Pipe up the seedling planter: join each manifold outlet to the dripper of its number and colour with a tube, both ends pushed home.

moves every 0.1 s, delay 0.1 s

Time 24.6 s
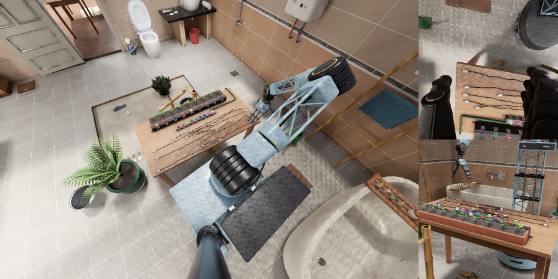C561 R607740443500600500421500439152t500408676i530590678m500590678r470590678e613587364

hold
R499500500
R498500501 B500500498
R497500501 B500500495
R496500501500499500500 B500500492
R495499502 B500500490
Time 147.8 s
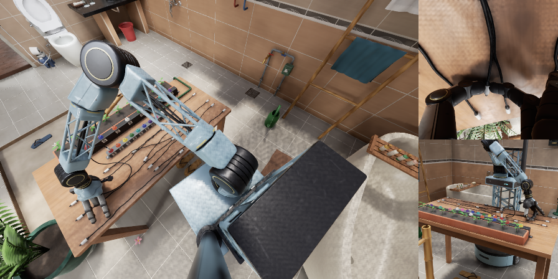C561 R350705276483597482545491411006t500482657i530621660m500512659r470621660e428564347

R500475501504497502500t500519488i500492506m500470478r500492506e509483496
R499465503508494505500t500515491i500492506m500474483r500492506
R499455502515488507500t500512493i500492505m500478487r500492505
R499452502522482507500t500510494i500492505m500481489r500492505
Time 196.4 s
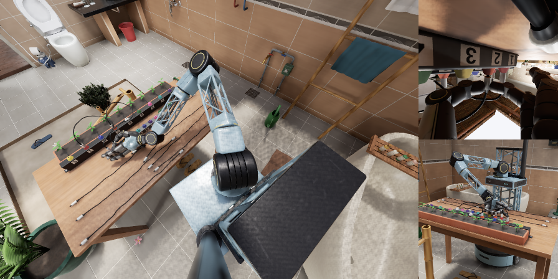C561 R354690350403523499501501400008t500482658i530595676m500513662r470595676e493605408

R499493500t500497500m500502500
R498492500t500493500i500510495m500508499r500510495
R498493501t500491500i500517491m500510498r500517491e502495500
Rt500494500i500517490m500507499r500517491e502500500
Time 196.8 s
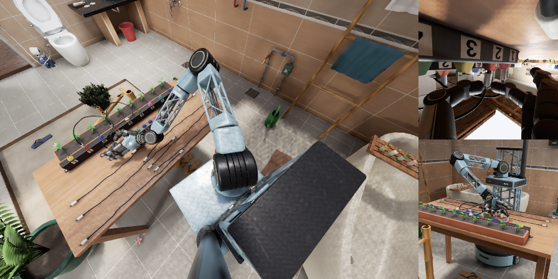C561 R353688350403523499501501400016t500478658i530599674m500517661r470599674e493603408

Rt500499500i500516489m500502499r500516489
Rt500502500i500515489r500514489
Rt500503500r500511491
Rt500504500i500507494m500498500r500508494
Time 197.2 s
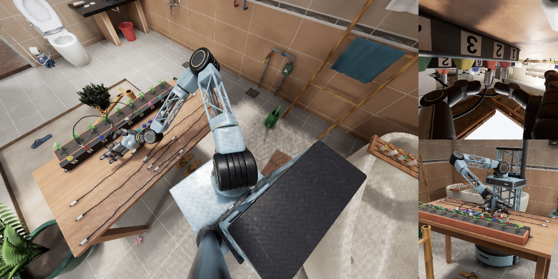C561 R353686351403523500501501400023t500475658i530620661m500521660r470619661e494602408

R500500501t500505500m500495500
R500501502
Rt500504500m500495500
Rt500503500m500495500
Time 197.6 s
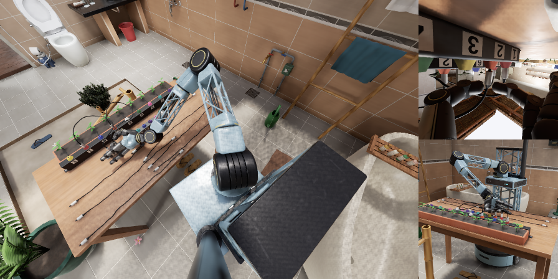C561 R353687351403523499501501400014t500480658i530624657m500517660r470625657e494602408

Rt500503500m500495500
Rt500504500m500495500
Rt500504500m500499500
Rt500502498i500500501m500494497
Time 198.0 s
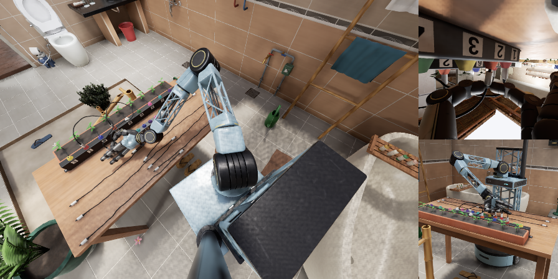C561 R353687351403523499501501400007t500483658i530624657m500513661r470625657e494602408

R501500499t500508494i500496504m500484490r500496503
R501501497t500516490i500493506m500473482r500493506
R501503497t500518489i500493506m500472480r500492507
R501506499t500519488i500492506m500471478r500492506
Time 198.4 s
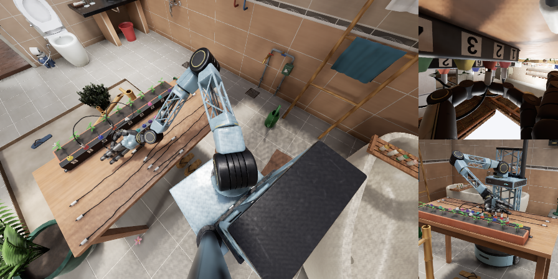C561 R353687351403522500501501400003t500484657i530620661m500510659r470620661e494602408

R501510500t500521486i500492506m500468474r500492506
R501512500t500523484i500492506m500465471r500492506
R501514499499500499500i500492505r500492505
R501517500i500492505r500492505
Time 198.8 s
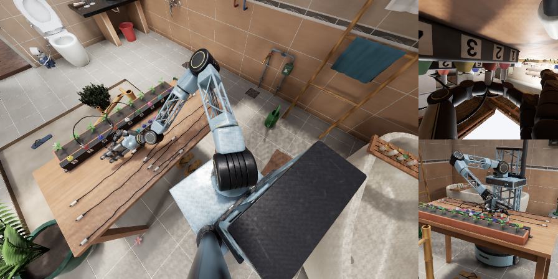C561 R353688350402522499501502400001t500486657i530611668m500510659r470611668e493603408

R502517500t500523485i500492505m500465471r500496502
R502518500t500523484i500492505r500495503
R502514500e502512502
R502509500i500497502r500495503e505507503
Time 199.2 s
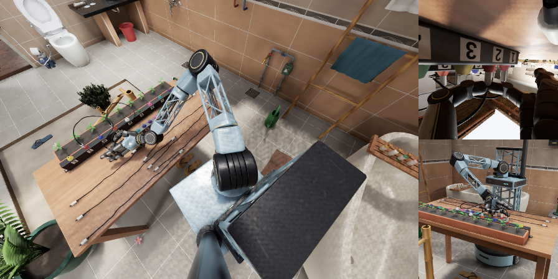C561 R352688351402522500501502400001t500486657i530602674m500510660r470604672e492604408

R502508500
hold
Ri500501499m500464470r500499500
R502508500
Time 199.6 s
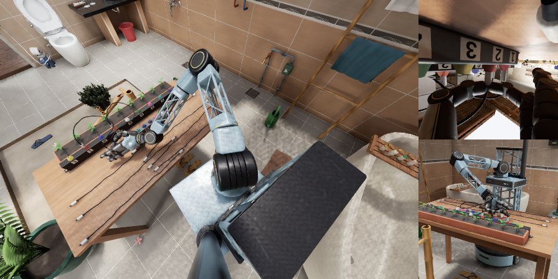C561 R353688350403523499501502400001t500486657i530600675m500510660r470600674e493604408

R502507500
R501504500i500498500r500497501
R500500500
R500498500i500496501r500496501
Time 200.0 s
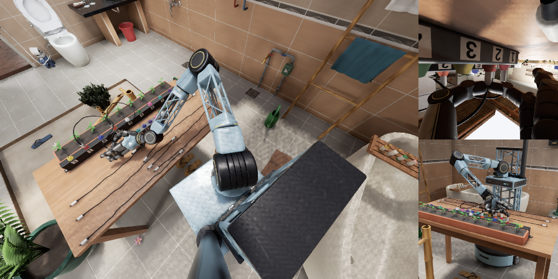C561 R353688350403523499501501400000t500486657i530599674m500510660r470598675e493603408

R500497500t500523484i500496502r500497501
hold
R501497500
hold
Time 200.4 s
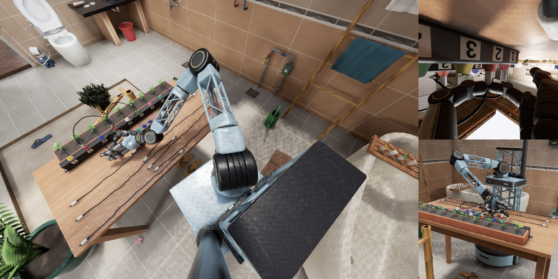C561 R353688350403523499501501400000t500486657i530595676m500509660r470595676e493603408

hold
R500498500
Rt500513491i500508496m500476481r500508496
Rt500493498i500519490m500502495r500517491
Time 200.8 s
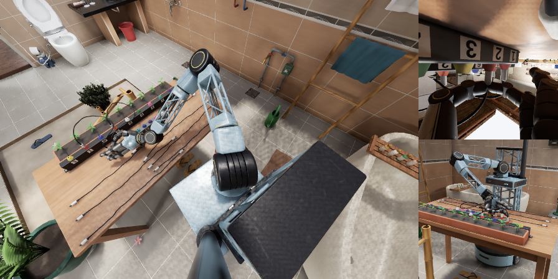C561 R353688350403522499501501400000t500486657i530595676m500509660r470595676e494603408

R502497500t500479501i500523486m500523500r500525484
R503495500t500476501i500520486m500527500r500517489
R506494500t500479502i500512490m500525502r500514490
R515489500499500497500t500490501i500510492m500511501r500508494e512479498
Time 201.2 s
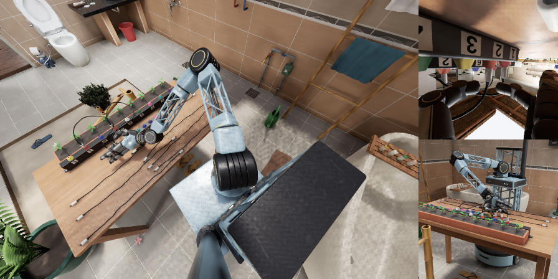C561 R353686350403523499501501400037t500469658i530616664m500529660r470617663e494602408

R525483500499501494500i500509492m500502500r500506495e519465496
R529480500498502491500i500505496r500502498e522456493
R526481500498502489500t500501500m500499500e517448487
R524481500498502488500r500503497
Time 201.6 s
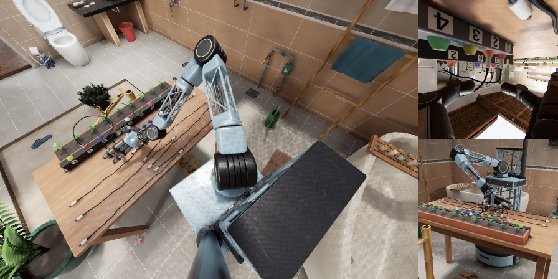C561 R363680350405531501499498400050t500462658i530625656m500535660r470622659e500590406

R524481500498502488500
R523483504497502488500i500502498
R521486510497502487500
R520487513497502486500
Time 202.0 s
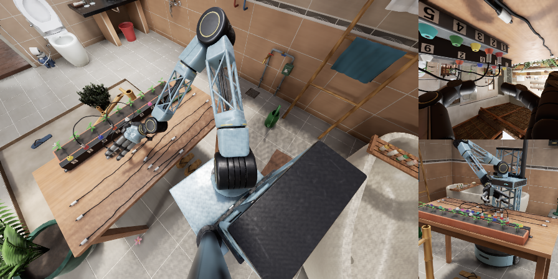C561 R373672352412547502496495400049t500463658i530623659m500535660r470622659e506565397

R520487513497503485500e508442460
R521489515497503485500e506445457
R523493519497503484500e501448453
R524497522497503482500e496451450
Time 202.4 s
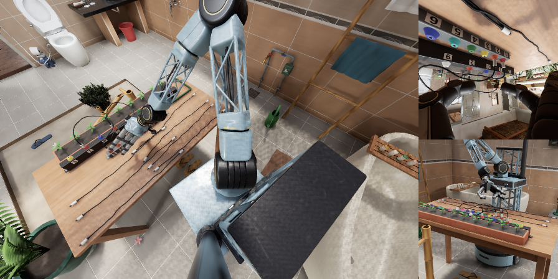C561 R382668358423564502491492401049t500463658i530623659m500535660r470622659e510541382

R525499523496503482500e489455449
R525502523496504481500e479461449
R526506524496504480500e471468450
R528509526496504479500e465473452
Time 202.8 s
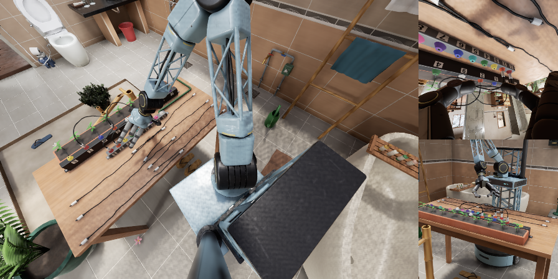C561 R393669366440580501484490402048t500463658i530623659m500535660r470622659e508525364

R527512526497504479500e465484464
R524519523497504480500e465497482
R523524524496504480500e467505495
R523531523496504479500e466515509
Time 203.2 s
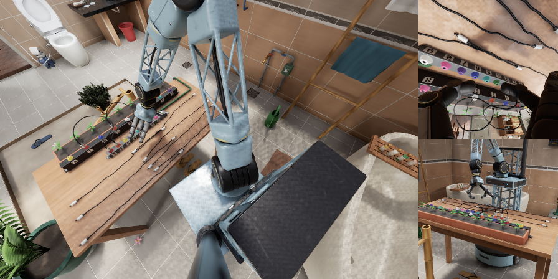C561 R404675376464593498476489403048t500463658i530623659m500535660r470622659e496518351

R525542525496505476500e459525518
R523544523497504479500e459528519
R516536516498502486500
R510522509500501492500
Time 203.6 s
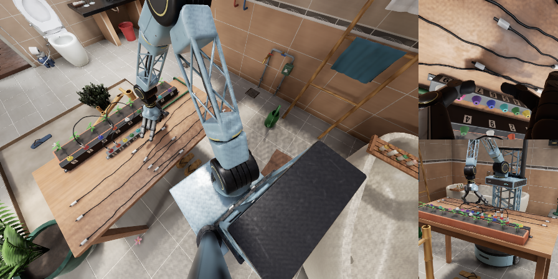C561 R415691385491599493468491406048t500463658i530623659m500535660r470622659e483527357

R505511504
hold
hold
R500499500500499500500
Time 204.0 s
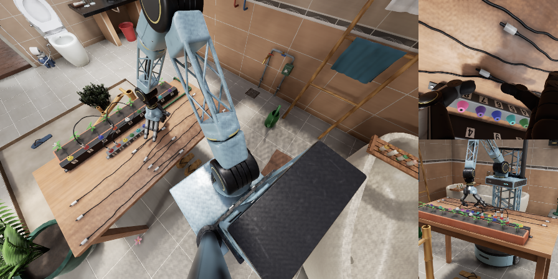C561 R416695387496600494467493406048t500463658i530623659m500535660r470622659e477531360

R500497500502493500500
R502495501504485499500
R502494500505476498500
R501494500506471497500
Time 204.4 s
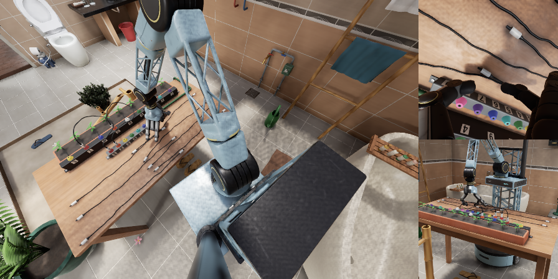C561 R417693387498600497481496402048t500463658i530623659m500535660r470622659e477530358

R501494500506469496500
R502493499505469496500
R502494500505468495500
R502496501505468495500
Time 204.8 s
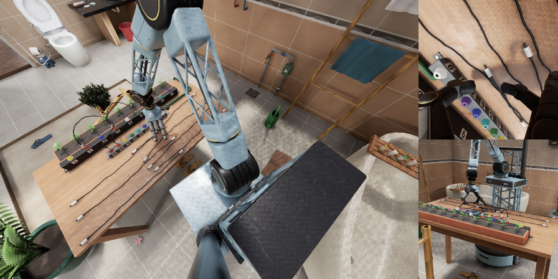C561 R418691387502600504526504404048t500463658i530623659m500535660r470622659e477528356

R501499500504469494500
R502503500503469493500
R502505500502469492500
R502506500502469492500
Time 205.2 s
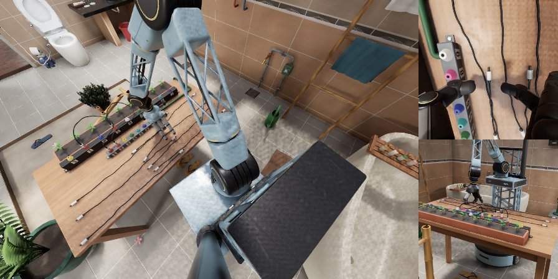C561 R418691387508599512567504426048t500463658i530623659m500535660r470622659e476528355

R501506500501469492500
R502507500501471492500
R502506501501477493500
R501504500500484494500
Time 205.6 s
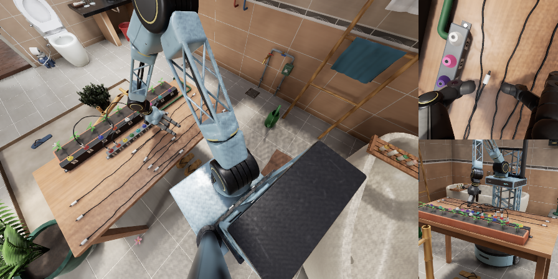C561 R419694387512598518592495462048t500463658i530623659m500535660r470622659e474531357

R501502500500491497500
hold
hold
hold
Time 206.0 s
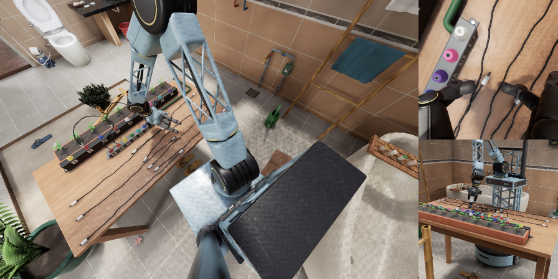C561 R419694388514597519596492473048t500463658i530623659m500535660r470622659e473532358

R500507500t500501500i500502498m500498500r500503497
R500513499t500504500m500495500
R499517499500499499500
R499516499m500495500r500503497
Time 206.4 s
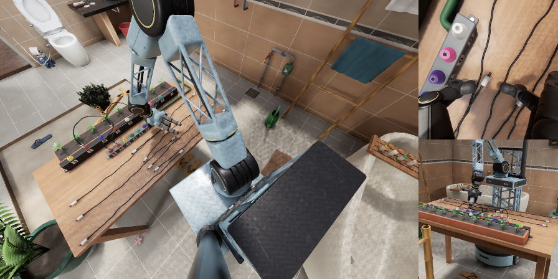C561 R420698387514597519596492472044t500465658i530622659m500532660r470622660e472533359

R500515500t500504500m500495500
R501513499t500503499i500502498m500497499r500503497
R503508497t500509497i500499500m500488495r500501499
R505503495t500502500i500503497m500499500r500504496
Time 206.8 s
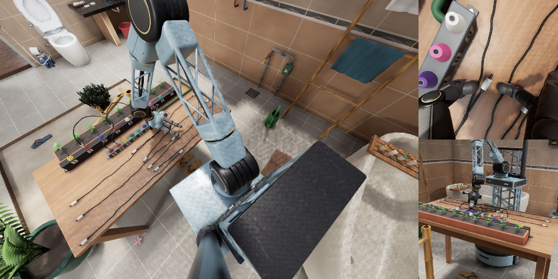C561 R420704387515597519596491473035t500469657i530622660m500527659r470621661e468537361

R504500496t500503499i500503498m500495499r500503497
Rt500499501i500503497m500505503r500505496
R499502501i500505496r500503497
R497504503t500499501i500503497
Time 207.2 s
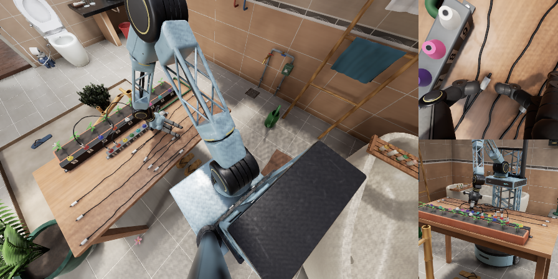C561 R421704386515597520596491473029t500472657i530622660m500524659r470620661e467537360

R497505503r500505496
R499505501r500505496
R500505500
Rt500498502
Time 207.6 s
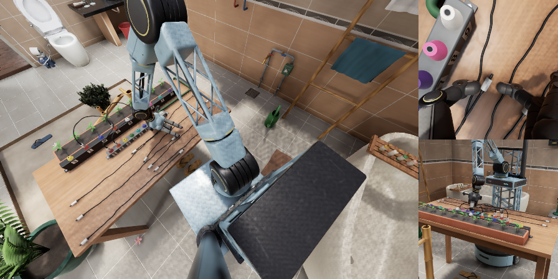C561 R420706387514597520596491473030t500473656i530625657m500527660r470623659e466538361

Rt500497503
R501503500t500497504
Rt500498503m500498500
Rt500502502m500495500
Rt500503502
Rm500495500
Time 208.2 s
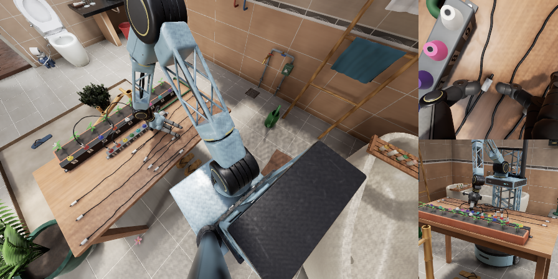C561 R419706387514597520596492473027t500474656i530625657m500524660r470624657e466538361

Rt500497502m500495500
Rm500495500
Rm500495500
Rm500495500
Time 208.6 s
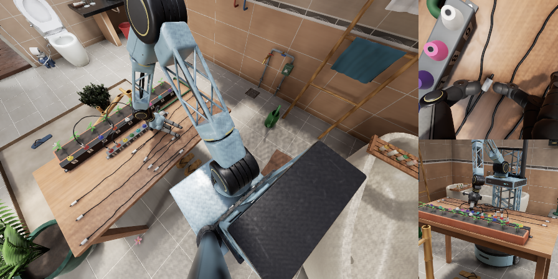C561 R419706387514597520596492473021t500474656i530625657m500518660r470624657e466538361

Rm500495500
Rm500495500
Rm500495500
Rm500495500
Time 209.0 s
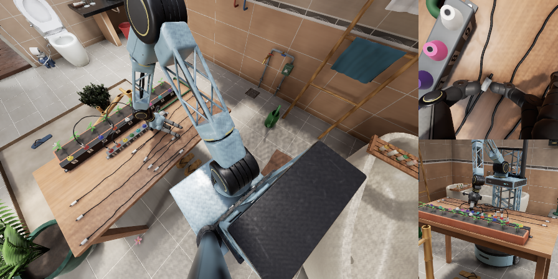C561 R420706387514597520596492473016t500474656i530625657m500513660r470624657e466538361

Rm500495500
Rm500495500
Rm500495500
Rm500495500
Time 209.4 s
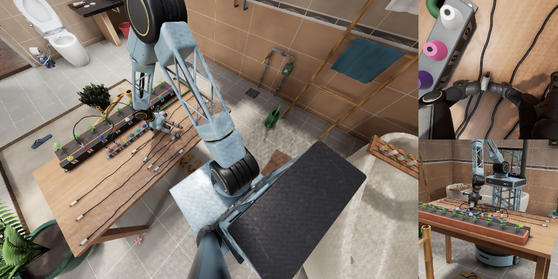C561 R420706387514597520596492473010t500474656i530625657m500508660r470624657e466538361

Rt500510498i500497503m500486491r500498501
Rt500520493i500493506m500474479r500495504
R501503500t500527487i500493506m500466468r500493506
R502501500t500527486i500492506r500492506
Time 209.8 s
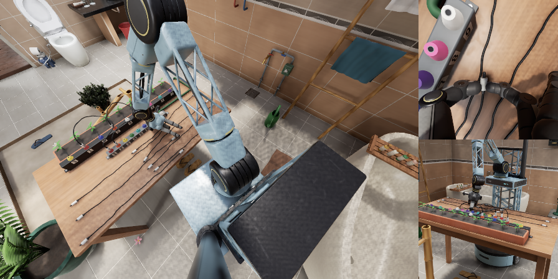C561 R419706387514597520596492473006t500476656i530621660m500505660r470621660e466538361

R502498500t500527485i500492506m500465468r500492506
R502493500i500492506m500464468r500492506
R501489500t500527484i500492505m500463467r500492505
R500483500i500492505m500463466r500492505
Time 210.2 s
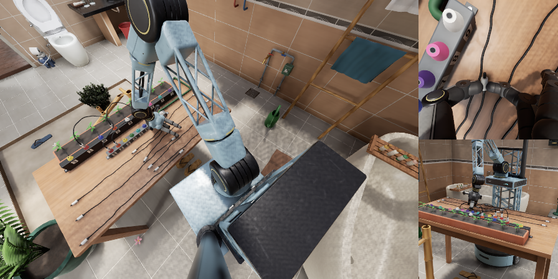C561 R420704387514597520596491473004t500478658i530612667m500505661r470612667e467537361

R500479500i500492505r500492505
R500479500i500492505m500462465r500492505
R501484500i500492505r500492505
R500491500
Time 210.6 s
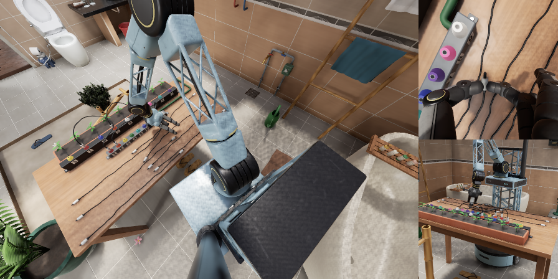C561 R420696387514597520596491473004t500479658i530602673m500506662r470602673e472533358

hold
R500500500
Ri500500499
hold
hold
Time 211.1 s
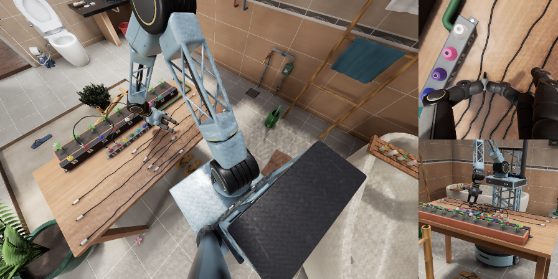C561 R420694387515597520596491473004t500479658i530598676m500506662r470598676e473531358

Ri500497501r500500499
hold
hold
R500496500m500462464r500497501
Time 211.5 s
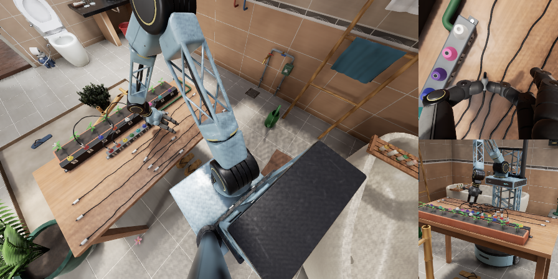C561 R420694387515597520596491473004t500479658i530595676m500506662r470597675e473531358

R499490499
R494479497502499503500
R488469494504499507500
R483459491505502514500
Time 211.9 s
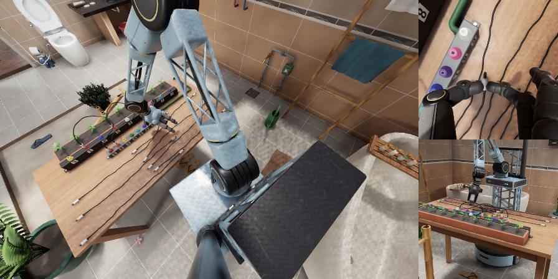C561 R418689386512597521596494474004t500479658i530595676m500506662r470595676e475529355

R481453490505506520500
R481451489504508525500
R480450488502509527500
R480452489499509528500
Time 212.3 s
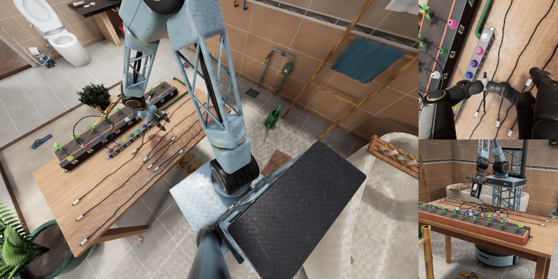C561 R409669382485595528591524466004t500479658i530595676m500506662r470595676e486515339

R479455490497509529500
R478458490495509529500
R474460487493508530500
R471463486490507530500
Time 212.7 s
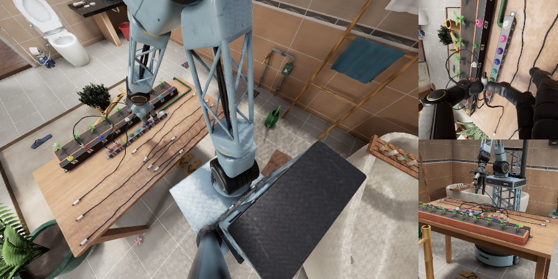C561 R399650377452583529569556453004t500479658i530595676m500506662r470595676e497505322

R467467485488506530500
R464474486485504529500
R459484483482502527500
R458498483479501525500e477515536
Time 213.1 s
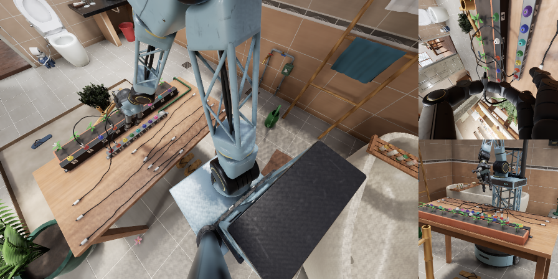C561 R385637371424562521538568437004t500479658i530595676m500506662r470595676e499504317

R461514485476501522500e463523542
R466527486475502519500e452529544
R475536490475503516500e448534542
R483540493476503513500e447538538
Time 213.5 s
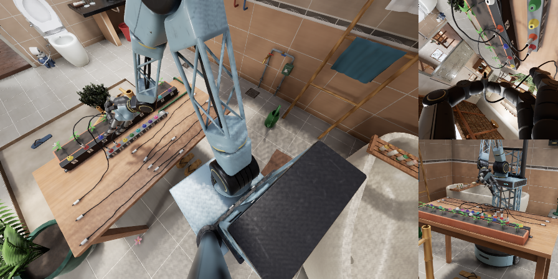C561 R369642364409542506518551416004t500479658i530595676m500506662r470595676e487511332

R488543495477503511500e448541534
R491544497479504510500e449544530
R493545497480505509500e449547526
R495549498482505507500e447549519
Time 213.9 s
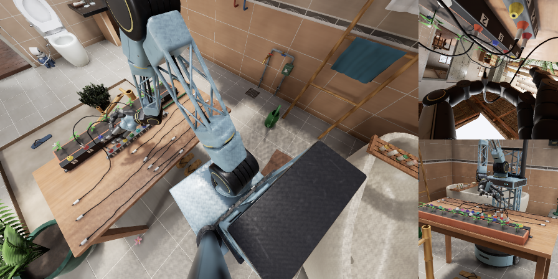C561 R364659362404528500507523403004t500479658i530595676m500506662r470595676e466527345

R496554498484504504500e453552521
R497551499488503502500e467548523
R499540500492502500500t500527482
R500525499496501499500
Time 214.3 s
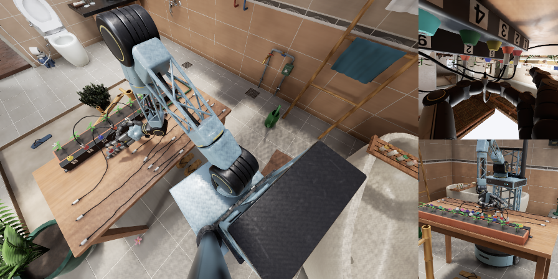C561 R363680361403523500501502400004t500479658i530595676m500506662r470595676e447547354

R500511499
hold
hold
hold
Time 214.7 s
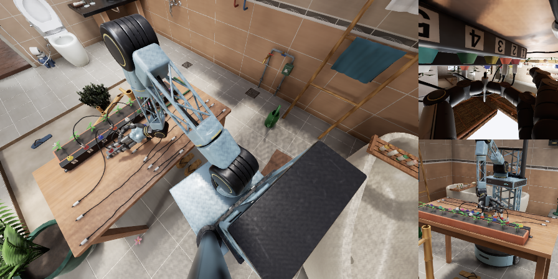C561 R363684361403523500500500400004t500479659i530595676m500506662r470595676e444553357

hold
hold
hold
hold
